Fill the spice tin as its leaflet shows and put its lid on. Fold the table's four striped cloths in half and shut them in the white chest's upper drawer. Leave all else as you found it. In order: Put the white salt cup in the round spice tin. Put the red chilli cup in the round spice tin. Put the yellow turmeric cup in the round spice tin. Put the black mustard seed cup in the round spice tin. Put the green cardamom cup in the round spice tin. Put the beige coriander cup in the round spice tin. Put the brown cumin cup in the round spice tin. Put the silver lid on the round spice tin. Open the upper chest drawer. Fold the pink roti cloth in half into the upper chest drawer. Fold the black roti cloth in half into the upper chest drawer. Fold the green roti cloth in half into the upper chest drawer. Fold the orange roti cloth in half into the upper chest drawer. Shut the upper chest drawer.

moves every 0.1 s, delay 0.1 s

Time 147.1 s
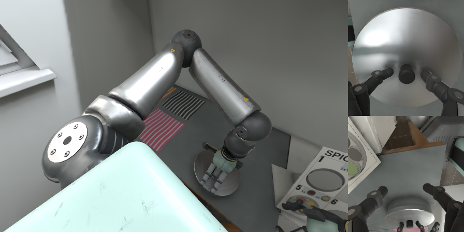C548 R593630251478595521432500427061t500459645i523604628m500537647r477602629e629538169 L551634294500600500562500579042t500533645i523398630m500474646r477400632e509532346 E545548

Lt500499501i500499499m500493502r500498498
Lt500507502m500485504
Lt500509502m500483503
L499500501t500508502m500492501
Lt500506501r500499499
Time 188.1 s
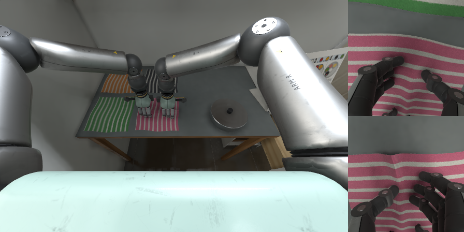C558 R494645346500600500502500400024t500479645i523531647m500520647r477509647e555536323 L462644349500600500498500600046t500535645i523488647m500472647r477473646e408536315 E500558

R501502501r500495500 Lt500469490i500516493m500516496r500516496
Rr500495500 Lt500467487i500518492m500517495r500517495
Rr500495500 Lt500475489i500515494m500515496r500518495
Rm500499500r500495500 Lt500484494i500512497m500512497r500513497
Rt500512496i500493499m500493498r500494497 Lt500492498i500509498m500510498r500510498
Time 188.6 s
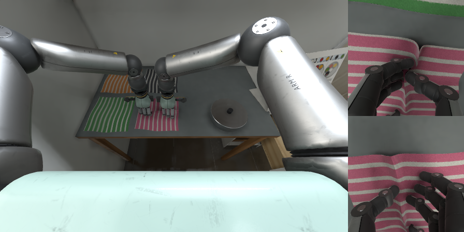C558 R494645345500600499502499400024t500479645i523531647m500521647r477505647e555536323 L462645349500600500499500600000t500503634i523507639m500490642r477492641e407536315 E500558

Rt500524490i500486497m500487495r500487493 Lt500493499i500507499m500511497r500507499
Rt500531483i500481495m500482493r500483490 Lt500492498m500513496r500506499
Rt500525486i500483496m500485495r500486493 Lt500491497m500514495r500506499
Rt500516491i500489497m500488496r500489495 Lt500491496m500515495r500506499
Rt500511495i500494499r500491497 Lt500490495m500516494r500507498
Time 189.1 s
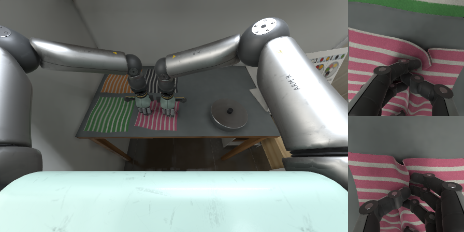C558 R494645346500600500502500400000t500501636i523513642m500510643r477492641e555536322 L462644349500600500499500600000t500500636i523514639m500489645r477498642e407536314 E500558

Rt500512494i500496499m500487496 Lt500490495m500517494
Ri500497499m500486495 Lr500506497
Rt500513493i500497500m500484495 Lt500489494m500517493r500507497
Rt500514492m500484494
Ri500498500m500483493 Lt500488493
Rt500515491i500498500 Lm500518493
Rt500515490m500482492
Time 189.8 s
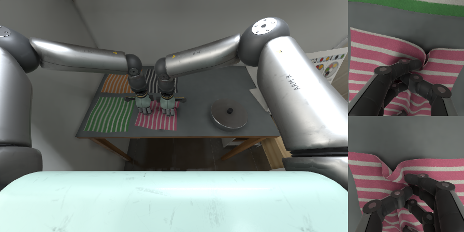C558 R494645346500600500502500400000t500503638i523505641m500512646r477491642e555536323 L462644349500600500499500600000t500500637i523515638m500491646r477501642e407536315 E500558

Ri500498499 Lm500518492r500507496
Rm500481492
Rt500515490 Lm500518492
R502500499i500499500 L500501499
R502499499
R502497499r500492495 L500498499
R502494499 L500495499
R502492499 L500493499
R500491499m500479491r500499499 L501491499t500488492
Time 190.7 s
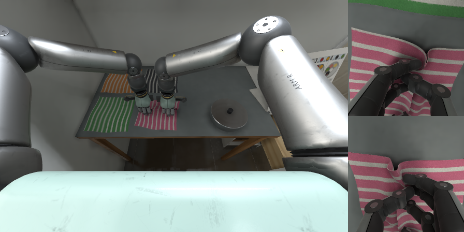C558 R494643345500600500502500400000t500505637i523504641m500513647r477484638e555535322 L462642349500600500499500600000t500499638i523515638m500490646r477506639e407535314 E500558

R500491499 L501491499m500519492r500501500
R500491499 L501492499
R501492499i500499500 L501492499t500487492
R501493499 L501492499m500519491r500501500
R501495499 L501494499t500487491
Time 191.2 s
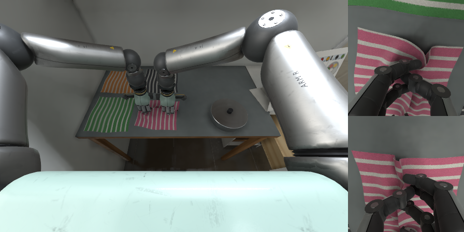C558 R494639345500600500502500400000t500506637i523504641m500513647r477485638e556532322 L462639349500600500499500600000t500499638i523515638m500491647r477507639e406533313 E500558

R501497499e498496499 L500496499t500487491m500520491
R501498499t500511493i500501501m500480492r500505502 L500498499r500501500
Rt500505496i500504502m500484494r500508503
Rt500500499i500507503m500487496r500510504
Rt500495502i500509503m500491497r500510504
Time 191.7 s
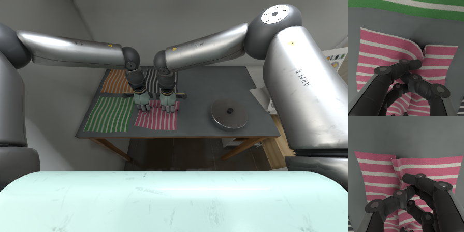C558 R494638345500600500502500400000t500504638i523506643m500513647r477491641e556531321 L462637349500600500499500600000t500499638i523515638m500490647r477508639e406532313 E500558

Rt500492503i500509503m500494498r500509504
Rt500486504i500510502m500501499r500514504 Lt500497497i500489504m500510495r500491503
Rt500473505i500515502m500514500r500520503 Lt500518505i500471508m500491499r500475507
Rt500467504i500518501m500518500r500531502 Lt500534507i500460508m500485500r500463507
Rt500472503i500515501m500521501 Lm500478500r500471504
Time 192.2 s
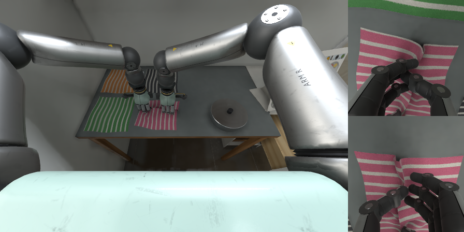C558 R494638345500600500502500400022t500481643i523524646m500521647r477514646e555531321 L462637349500600500499500600008t500511642i523492645m500485646r477488645e406532313 E500558

Rt500483501r500519501 Lt500524503i500479501m500482500r500479501
Li500486500m500489500r500489500
Rt500497500m500502499
Rr500502500
hold
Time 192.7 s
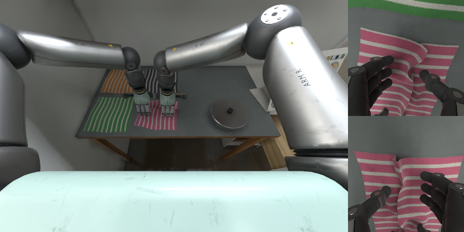C558 R494638345500600500502500400051t500465644i523533647m500534647r477532647e555531321 L462637349500600500499500600049t500534645i523469647m500468647r477468647e406532313 E500558

Rt500501501
R501498499 L501498499i500499500
hold
R501498499 L501498499
R500498499 L501498499
R500497499 L501497499
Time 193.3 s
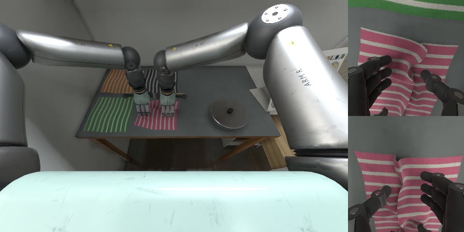C558 R494638345500600500502500400050t500465645i523533647m500533647r477533647e556530321 L462637349500600500499500600050t500534645i523467647m500467647r477467647e406532313 E500558

hold
R501498499 L500498499
R501498499 L500498499
R501498499
R501498499 L501497499
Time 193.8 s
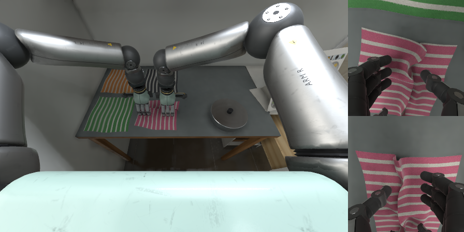C558 R494637345500600500502500400050t500466645i523533647m500533647r477533647e556530321 L462636349500600500499500600050t500534645i523467647m500467647r477467647e406532313 E500558

R501498499
R501498499 L501498499
R501498499 L500498499
R501498499
R501497499 L501497499
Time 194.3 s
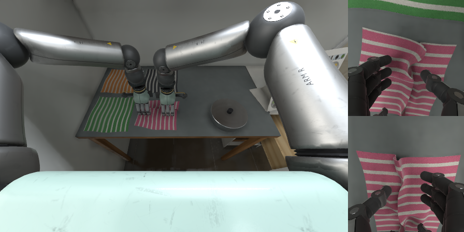C558 R494637345500600500502500400050t500466645i523533647m500533647r477533647e556530321 L462636349500600500499500600050t500534645i523467647m500467647r477467647e406531313 E500558

hold
hold
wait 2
R501500499 L500500499
R501502498 L500502499
R501506497 L501506499
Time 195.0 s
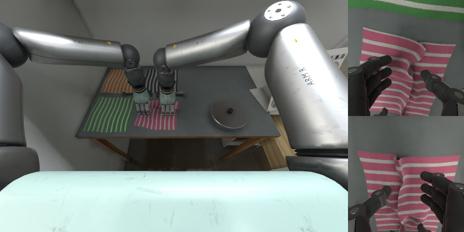C558 R494637345500600500502500400050t500466645i523533647m500533647r477533647e556530321 L462636349500600500499500600050t500534645i523467647m500467647r477467647e406532313 E500558

R500509496 L501509499
R500510497 L501509500
R501509497 L501508500
R501506498 L501506499
R501505499 L501505499
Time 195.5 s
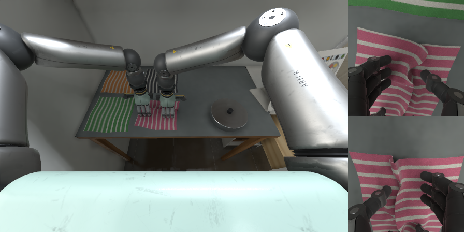C558 R494641344500600500502500400050t500466645i523533647m500533647r477533647e555533322 L462640349500600500499500600050t500534645i523467647m500467647r477467647e407534314 E500558

R501505499 L501505499
R501506499 L500505499
R501506499 L500505499
R501505499 L501504499
R500503499 L501503499
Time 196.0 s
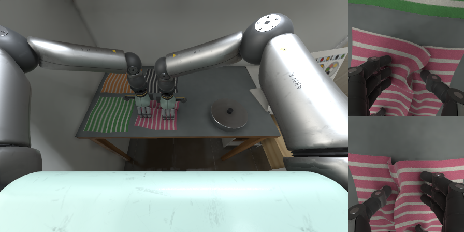C558 R494645344500600500502500400050t500466645i523533647m500533647r477533647e555535322 L462644349500600500499500600050t500534645i523467647m500467647r477467647e407536314 E500558

R500501499 L501501499
R501502499 L501501499
hold
hold
Rt500497500i500504500m500503500r500504500 Lt500504500i500496500m500495500r500496500
Rt500493500i500508500m500507500r500508500 Lt500509500i500491500m500491500r500491500
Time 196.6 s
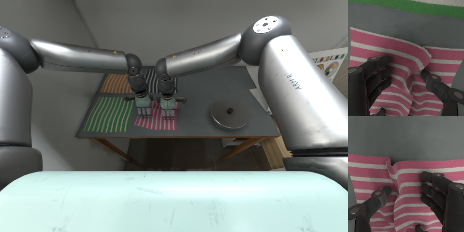C558 R494645344500600499502499400050t500465645i523533646m500533647r477533646e555535322 L462644349500600500499500600050t500535645i523467647m500467647r477467646e407537315 E500558

Rt500490500i500513500m500512500r500513500 Lt500514500i500486500m500486500r500486500
Rt500488500i500518500m500517500r500518500 Lt500519500i500482500m500482500r500482500
Rt500487499i500522499m500521499r500521499 Lt500521499i500480499m500479499r500480499
Rt500487499i500524498m500523498r500523498 Lt500519499i500479498m500477498r500478498
Rt500485499i500524497m500523497r500523497 Lt500510500i500480497m500479497r500480497
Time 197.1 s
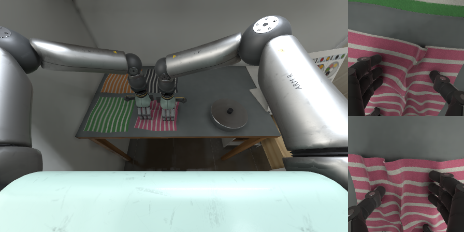C558 R494645344500600500502500400090t500450645i523558646m500558646r477557646e555535322 L462644349500600500499500600099t500557644i523441646m500441646r477441646e407537314 E500558

Rt500486499i500518497m500514498r500517497 Li500491499m500488498r500488498
Rt500487499i500500501m500499501r500500501 Li500503501m500503501r500502501
Rt500491499i500491502m500492502r500491502 Li500508502m500509502r500508502
Ri500489502m500491502 Lt500501500m500509502r500509502
Rt500502501i500495502m500495502r500495502 Lt500498501m500504501r500504501
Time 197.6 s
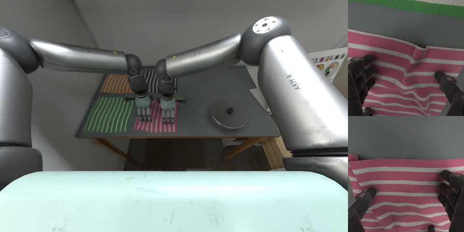C558 R494645344500600499502499400107t500437644i523561646m500561646r477561646e555536322 L462644349500600500499500600102t500561645i523441646m500441646r477441646e407537314 E500558

Rt500517502i500493502m500491502r500492502 Lt500486501i500507501m500507501r500507501
Rt500531500i500487502m500485502r500486502 Lt500473501i500513502m500512502r500512502
Rt500541496i500480502m500479502r500479502 Lt500464498i500517501m500517501r500517501
Rm500482501 Lt500473498m500513501r500513501
Rt500518497 Lt500487499i500507500m500507500r500506500
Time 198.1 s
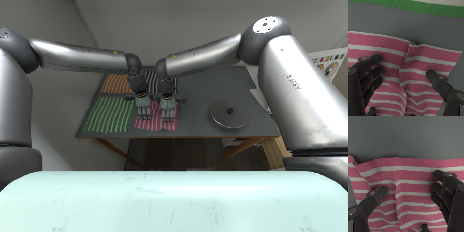C558 R494645344500600499502499400053t500475643i523548648m500546648r477547648e555536323 L462644349500600500499500600060t500532645i523456648m500455648r477455648e407537315 E500558

R501502502t500470502i500508499m500509499r500509499 Lt500501499i500502499m500502499r500502499
Rt500465502i500511498m500516498r500512498 Lt500507500i500501499
Rt500469501i500512498m500518498r500513498 Lt500500499i500510499m500510499r500510499
Rt500480498i500507498 Lt500501500i500509499m500509499r500509499
Ri500502499m500505499r500503499 Lt500502501i500507500
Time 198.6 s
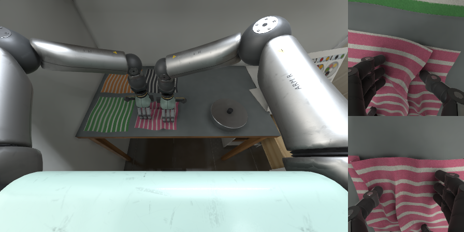C558 R494645345500600500501500400097t500445645i523558646m500559646r477558646e555536323 L462644349500600499499501600055t500532644i523461647m500460647r477460647e407537315 E500558

Rt500496499r500501500 Lt500501501i500505500m500505500r500505500
Rt500499500i500498500m500497500 Li500504500m500504500r500504500
Ri500498501m500496501
Li500504500
hold
Lm500501500
Rm500498500
Rr500501500
Rm500497500
Ri500499500 Lt500506502i500499501m500497501r500497501
Lt500518502i500487501m500485501r500486501
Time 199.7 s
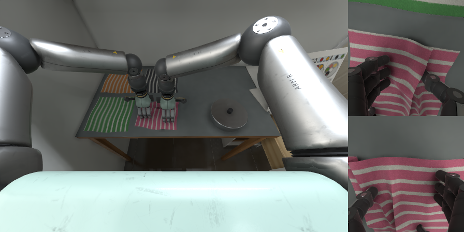C558 R494645344500600499501499400098t500441645i523557646m500557646r477557646e555536323 L462644349500600500499500600049t500532644i523464647m500465646r477465646e407537315 E500558

Rr500500501 Lt500529501i500477500m500475500r500476500
Ri500498500 Lt500528499i500475499m500475499r500475499
Lt500531498i500478498m500482499r500482499
Ri500499500m500500501 Lt500525496i500491499m500492499r500492499
Ri500501500m500501500 Lt500521495i500498500m500498500r500498500
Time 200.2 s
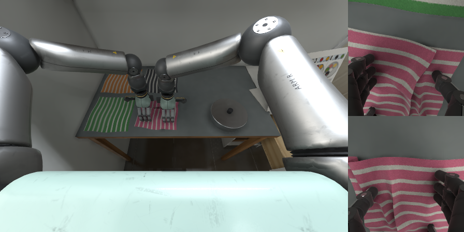C558 R494645344500600499501499400097t500441645i523556646m500556647r477557647e555536323 L462644349500600501499499600106t500561645i523436646m500438647r477438647e407537314 E500558

R501501499501500500500
Lt500503499
Rr500499500 Lt500494502
Lt500491503m500501500
hold
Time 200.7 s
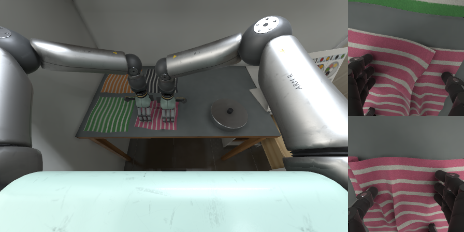C558 R494645344500600499501499400098t500441645i523557646m500556647r477558647e555535322 L462644349500600500499500600112t500567644i523437647m500438647r477438647e407537314 E500558

Lt500494502m500502500r500502500
Lt500489503i500504501m500504501r500505501
Rr500498499 Lt500484503i500507501m500507501r500508501
Lt500484502i500508501m500507501
Rm500501500 Lt500489502i500505501m500504501
Lt500495500i500502500m500502500r500502500
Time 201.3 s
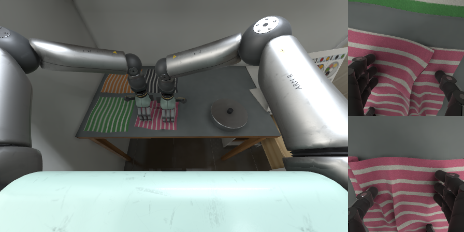C558 R494645344500600499501499400098t500441645i523557646m500556646r477556646e555536322 L462644350500600501499499600097t500558646i523443648m500444647r477444647e407536314 E500558

Rr500501500 Lt500498500i500500499m500500499r500500499
Ri500501501r500501501 Lt500500499
hold
Lt500499499i500501500m500501500r500501500
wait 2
Ri500501500
Li500501500
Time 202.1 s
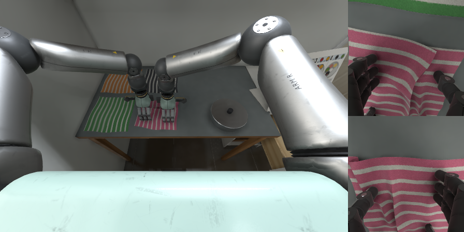C558 R494645344500600499501499400098t500441645i523557646m500557647r477557647e555535322 L462644349500600500499500600096t500558645i523444647m500444647r477445647e407537314 E500558

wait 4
Ri500501499
hold
Lt500499500
R501500498502500500500r500501500 L500500499499500500500m500499500r500499500
R501499498504500500500 L500499499497500500500t500500501i500499500r500498500
R500498498506500500500i500499500 L500498500495500500500t500500501i500499500
R500498497507500500500 L501498500494500500500m500499500
R500497497508500500500 L500498500494500500500
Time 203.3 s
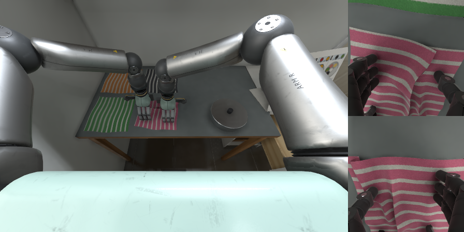C558 R494644344500600505501505400098t500441645i523557646m500557646r477557647e556534322 L462643350500600496499504600097t500558645i523443647m500444647r477444647e409537315 E500558

R500498497508500500500 L500498500493500500500
R500498498507500500500 L501499500493500500500t500500499
R500499498506500500500m500499500 L500499501494500500500
R500500497504500500500 L500500503496500500500
R500500497503500500500r500501500 L500501505
